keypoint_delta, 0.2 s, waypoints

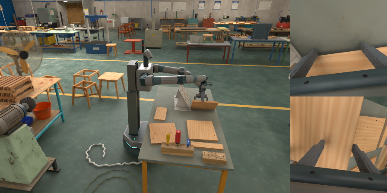R 639 1046 2023, -9 86 -51, -16 -52 -84, 82. L 664 1205 2159, -6 94 -33, 98 0 -17, 128. Base. Camera 1220, -1 44 90, 100 1 0

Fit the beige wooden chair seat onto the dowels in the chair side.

R507490548497494479501487493 L502506518492481457492480457 B500500500
